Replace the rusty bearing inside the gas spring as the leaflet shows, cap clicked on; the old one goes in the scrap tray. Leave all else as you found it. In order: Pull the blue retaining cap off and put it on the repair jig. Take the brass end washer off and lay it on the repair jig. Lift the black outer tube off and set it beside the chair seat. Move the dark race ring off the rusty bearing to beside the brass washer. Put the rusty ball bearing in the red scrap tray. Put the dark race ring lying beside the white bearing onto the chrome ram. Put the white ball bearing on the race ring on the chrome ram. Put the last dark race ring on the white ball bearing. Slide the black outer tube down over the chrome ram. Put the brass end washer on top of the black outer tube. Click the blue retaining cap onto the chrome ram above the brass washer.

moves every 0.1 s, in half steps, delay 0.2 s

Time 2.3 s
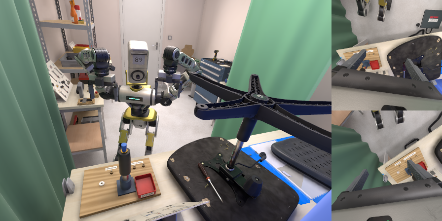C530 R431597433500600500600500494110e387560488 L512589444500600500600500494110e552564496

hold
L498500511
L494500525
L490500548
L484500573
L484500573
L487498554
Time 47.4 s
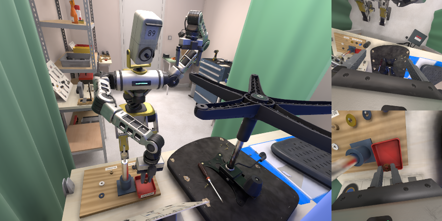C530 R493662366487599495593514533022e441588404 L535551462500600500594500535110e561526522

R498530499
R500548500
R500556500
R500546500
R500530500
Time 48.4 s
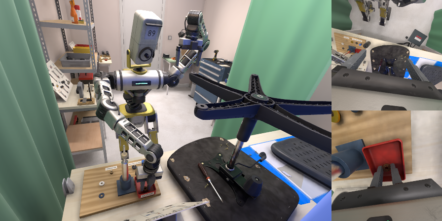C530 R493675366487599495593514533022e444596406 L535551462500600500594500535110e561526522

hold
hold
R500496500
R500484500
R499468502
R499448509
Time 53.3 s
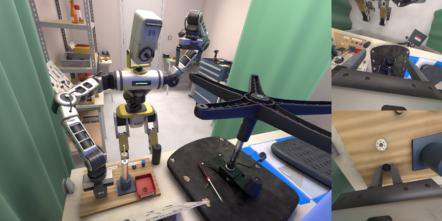C530 R446677356500600500594500534023e400590401 L535551462500600500594500535110e561526522

R500432500
R502408501
R500394500
R500390500e487446509
R500388500e491444511
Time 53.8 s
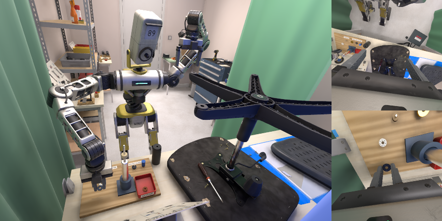C530 R446661356500600499594500534023e396583402 L535551462500600500594500535110e561526522

R502388501
R502388501
R503388502
R518392509
R536400518
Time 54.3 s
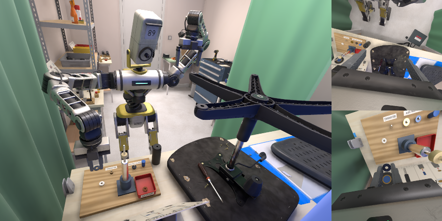C530 R446630356500600500594500534023e394569405 L535551462500600500594500535110e561526522

R559420530e539458506
R578442541e550462503
R584470544e552476500
R577492540e546488499
R552512526
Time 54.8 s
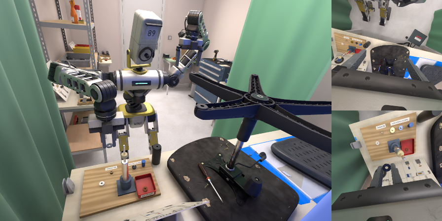C530 R461608364500600500594500534023e401558407 L535551462500600500594500535110e561526522

R525522513
R507518504
hold
R500500500
hold
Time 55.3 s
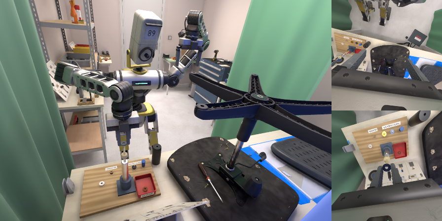C530 R470611369500600500594500534023e408557406 L535551462500600500594500535110e561526522

R500500500
R500508500
R500516500
R498524499
R498528499
R500538500
R500544500
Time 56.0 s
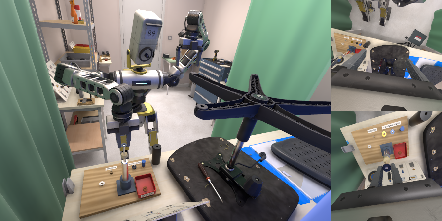C530 R470614369500600500594500534023e408559405 L535551462500600500594500535110e561526522

R500540500
R500530500
R500516500
R500506500
hold
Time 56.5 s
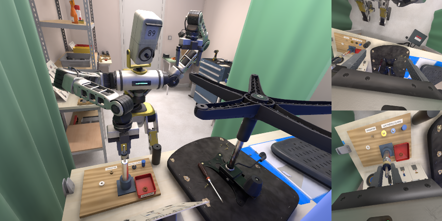C530 R470624369500600500594500534023e407563404 L535551462500600500594500535110e561526522

hold
R500500500500500500510
hold
hold
hold
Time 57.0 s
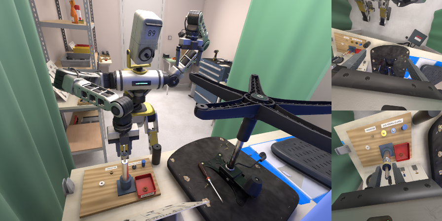C530 R470624369500600500594500534033e407563404 L535551462500600500594500535110e561526522

R500498500
R500484500
R500466500
R500440500
R497424501500500500503e503464514
R476436501
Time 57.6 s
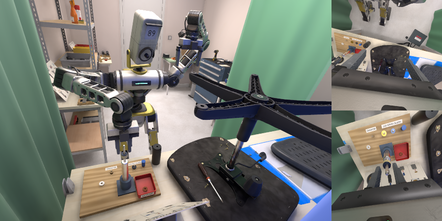C530 R470619369500600500594500534033e407562404 L535551462500600500594500535110e561526522

R450464501
R420494503
R404516505
R407544505
R422570503
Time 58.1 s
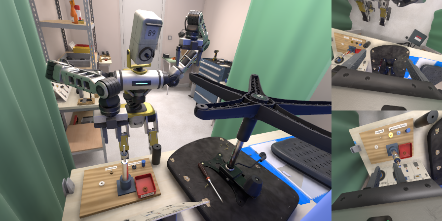C530 R457609369500600500594500534036e399557408 L535551462500600500594500535110e561526522

R447592502e455534507
R471604501e477534499
R488610500e491540492
R497612501e501544487
R500612500e510542485
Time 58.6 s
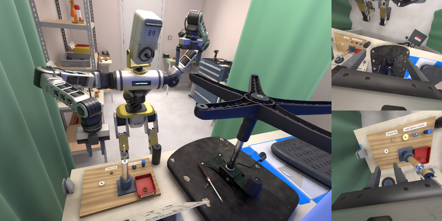C530 R442631370500600500594500534036e383566410 L535551462500600500594500535110e561526522

R500610500e514538485
R500606500
R500598500
R500574500
R500546500
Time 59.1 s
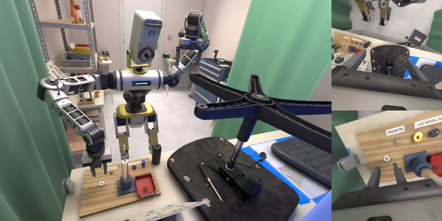C530 R441661370500600500594500534036e385577406 L535551462500600500594500535110e561527522

R500520500
hold
hold
R499514502
R499530502
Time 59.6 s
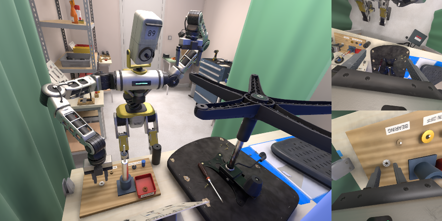C530 R441670370500600500594500534036e388583405 L535551462500600500594500535110e561527522

R499534502
R499526502
R499514502
hold
hold
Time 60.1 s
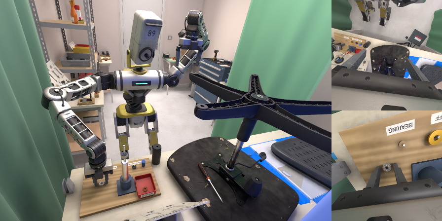C530 R441677370500600500594500534036e389586404 L535551462500600500594500535110e561527522

R500500500500500500464
hold
hold
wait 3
R500486500
R500468500
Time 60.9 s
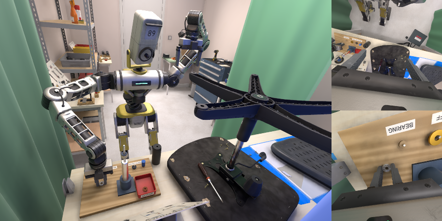C530 R441677370500600500594500534023e389586404 L535551462500600500594500535110e561527522

R501442498
R500420500e485460509
R500406500e486454510
R500400500e484454514
R502398501
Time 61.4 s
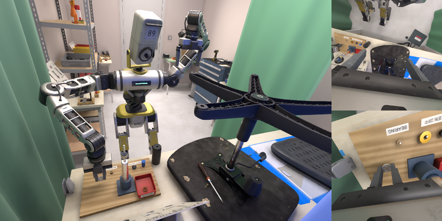C530 R441665370500600500594500534023e386580406 L535551462500600500594500535110e561526522

R500398500
R500398500
R502398501
R507398500
R515400498e517458506
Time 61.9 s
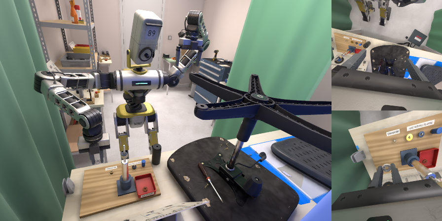C530 R441637370500600500594500534023e382569409 L535551462500600500594500535110e561526522

R537410498e536456499
R559422497e555462492
R579444496e571470486
R590466496e582480483
R588486497e579490484
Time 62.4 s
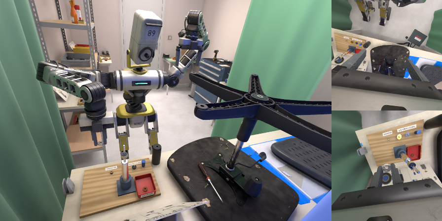C530 R449612370500600500594500534023e389559410 L535551462500600500594500535110e561527522

R574502495e567498488
R547514497
R522522500
R506514499
hold
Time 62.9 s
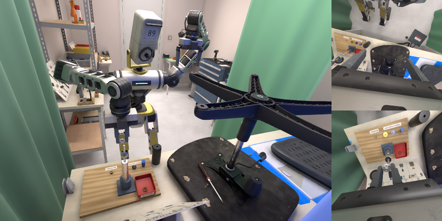C530 R469608369499600500594501534023e408556406 L535551462500600500594500535110e561526522

R500502500
hold
R500500500
hold
R500504500
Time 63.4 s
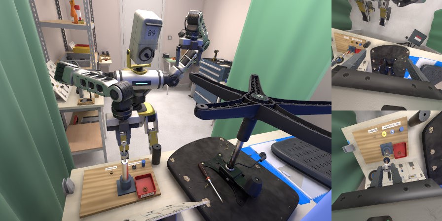C530 R470611369500600500594500534023e408557406 L535551462500600500594500535110e561526522

R500512500
R500520500
R500522500
R500528500
R498540499
R498544499
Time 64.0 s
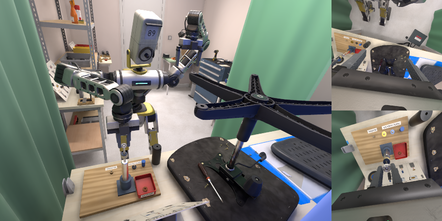C530 R470614369500600500594500534023e408559405 L535551462500600500594500535110e561526522

R500536500
R500522500
hold
hold
hold
